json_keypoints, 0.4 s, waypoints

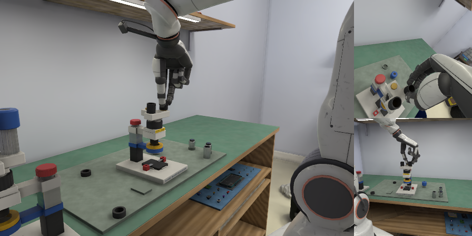R 561 39 249, 7 2 -100, 69 -72 3, 19, tips 21 48 176, 33 88 178, 9 87 177, -15 60 80, -31 59 72. Base. Camera -117 462 359, 80 -56 -21, -57 -82 1
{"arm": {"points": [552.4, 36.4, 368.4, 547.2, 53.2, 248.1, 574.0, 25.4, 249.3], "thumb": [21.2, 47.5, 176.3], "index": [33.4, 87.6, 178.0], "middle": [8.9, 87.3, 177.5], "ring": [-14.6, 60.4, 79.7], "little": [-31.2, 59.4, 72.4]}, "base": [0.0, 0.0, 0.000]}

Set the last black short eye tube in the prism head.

{"arm": {"points": [556.2, 38.8, 367.8, 563.6, 52.2, 248.2, 563.3, 28.5, 247.9], "thumb": [22.4, 56.2, 173.5], "index": [32.4, 82.1, 175.8], "middle": [8.6, 83.4, 176.1], "ring": [-14.9, 60.7, 79.3], "little": [-30.5, 58.8, 72.3]}, "base": [-0.1, 0.0, 0.000]}
